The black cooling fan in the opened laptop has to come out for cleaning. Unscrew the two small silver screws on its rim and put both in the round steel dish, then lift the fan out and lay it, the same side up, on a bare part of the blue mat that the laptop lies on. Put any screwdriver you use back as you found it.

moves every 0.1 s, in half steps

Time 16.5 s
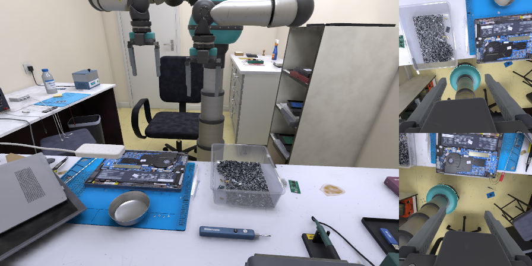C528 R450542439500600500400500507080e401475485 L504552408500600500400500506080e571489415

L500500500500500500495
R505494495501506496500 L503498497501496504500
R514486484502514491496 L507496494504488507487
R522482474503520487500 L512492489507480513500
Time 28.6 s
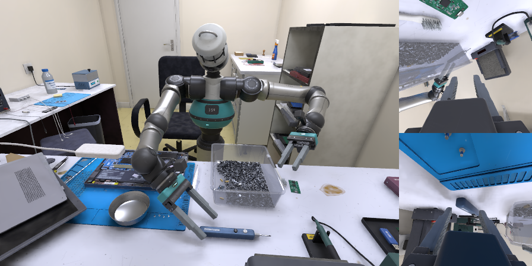C528 R508614330572557461548500588056e460585420 L568593365439531427568472432033e634569469

R509514504500496500500
R507510502
hold
hold
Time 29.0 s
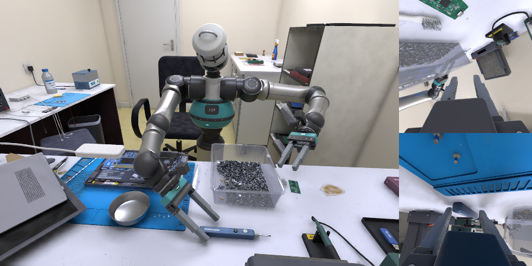C528 R510616330573557462546500589056e461585420 L568593365439531427567472432033e634569469

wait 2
R500504500
R500506500
R500508500
R500506500
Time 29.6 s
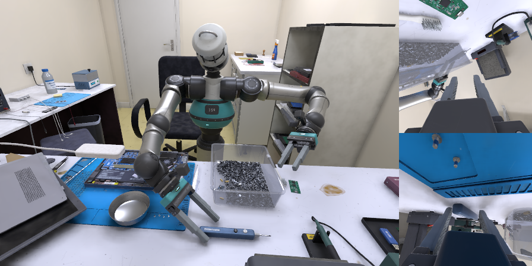C528 R510617330573557462546500589056e462586420 L568593365439531427567472432033e634569469

R500506500
R500506500
R500506500
R500500500
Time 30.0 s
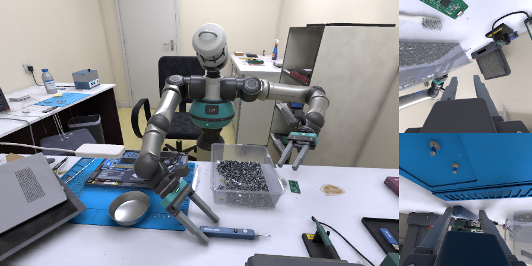C528 R510618330573557462546500589056e462586420 L568593365439531427567472432033e634569469

hold
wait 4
R500500500500500500494
hold
R500498500500498498460
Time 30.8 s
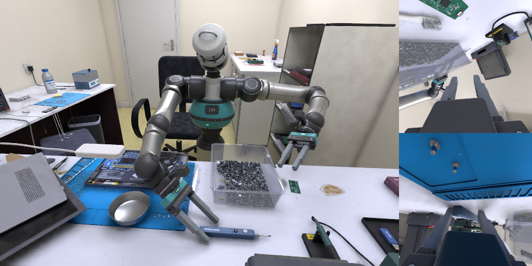C528 R510618330573557462546500589050e462586420 L568593365439531427567472432033e634569469

R500498500500498498460
R500498500500500500460
hold
hold
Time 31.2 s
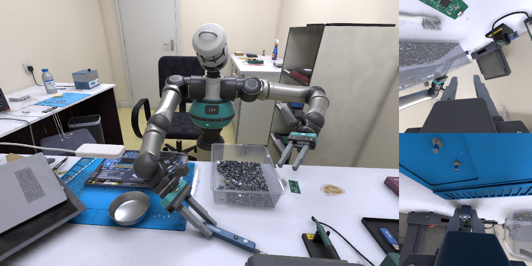C528 R510617330573557462546500589020e462585420 L568593365439531427567472432033e634569469

hold
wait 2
R499494502
R497486503
R497476505
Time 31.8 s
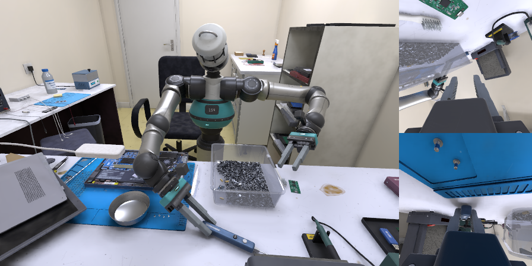C528 R509616330573557462546500589019e461586420 L568593365439531427567472432033e634569469

R500470506
R499462513
R495450522
R479444538
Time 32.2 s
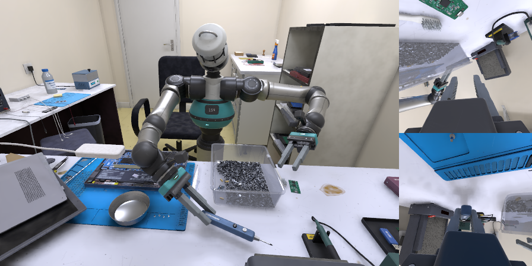C528 R509609332573557462546500589019e456587422 L568593365439531427567472432033e634569469

R460444554
R452446562
R451450568
R455456575
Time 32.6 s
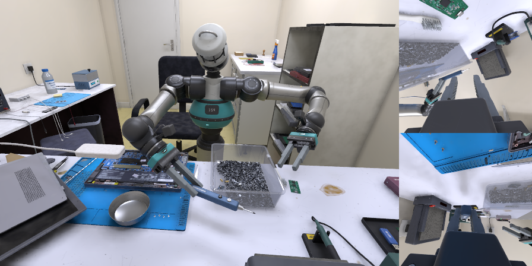C528 R499596346573557462547500589019e442591429 L568593365439531427567472432033e634569469

R459462583
R462468586e436510549
R465474587e437506553
R470478584
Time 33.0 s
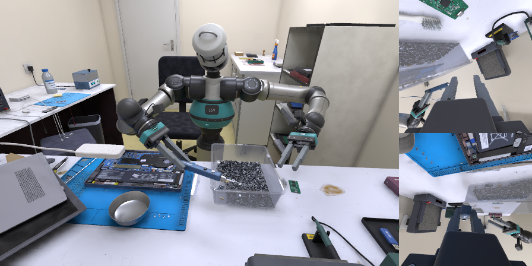C528 R491589364573557462547500588019e427594440 L568593365439531427567472432033e634569469

R474480575500498500500
R478484559
R484488541
R491494521
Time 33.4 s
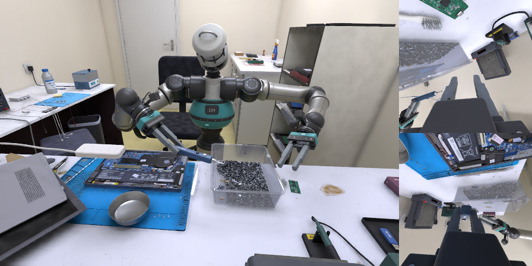C528 R486586378573557462546500589019e419594448 L568593365439531427567472432033e634569469

hold
R500500500
hold
hold
R500496500 L500496500
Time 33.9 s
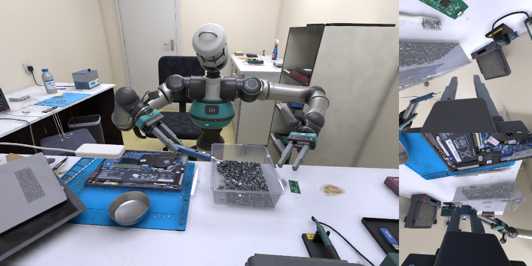C528 R485585378573557462546500589019e419594449 L568593365439531427568472432033e634569469

R500488500e500490500 L500490500e500488500
R500480500e500480500 L500482500e500478500
R500474500e500472502 L500474500e500472500
R500470500e500468502 L500468500e500468500
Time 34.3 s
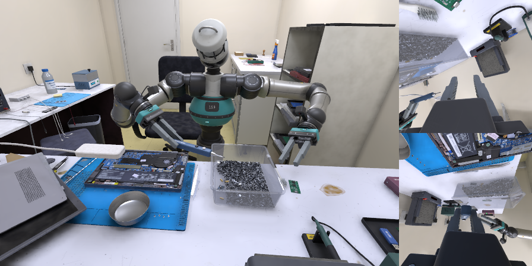C528 R485582378573557462546500589019e419590449 L568589365439531427568472432033e634565469

R500462500e500462500 L500462500e500462500
R500454500e501458498 L500456500e500460500
R500448500e501454496 L500450500e500456500
R500448500e501452496 L500450500e500456500
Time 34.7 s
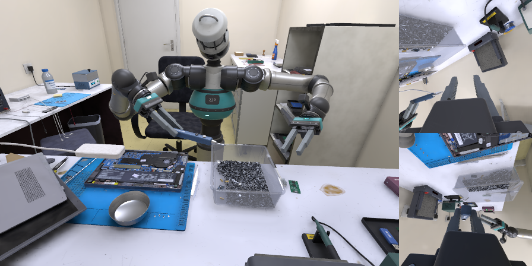C528 R485570378573557462546500589019e419581448 L568578365439531427567472432033e634556469

R500456500e500456498 L500454500e500458500
R500460500e500460500 L500462500e500460500
R500460500e500460500 L500460500e500460500
R500458500e500460500 L500458500e500460500
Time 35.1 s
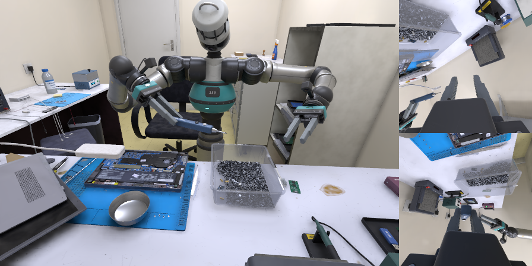C528 R485561378573557462546500589019e419571448 L568569365439531427568472432033e634547469

R500462500e500460500 L500462500e500460500
R500460500e500460500 L500460500e500460500
R500460500e500460500 L500460500e500460500
R500460500e500460500 L500462500e500460500
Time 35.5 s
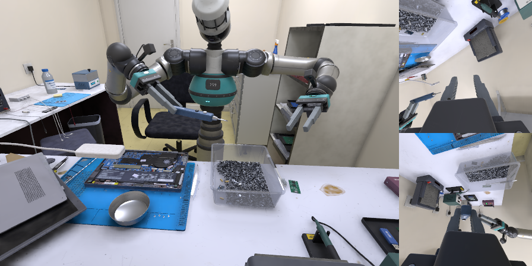C528 R485552378573557462546500589019e419563448 L568560365439531427567472432033e634538469

R500460500e500460500 L500458500e500460500
R500460500e500460500 L500458500e500460500
R500460500e500460500 L500462500e500460500
R500460500e500462500 L500462500e500460500
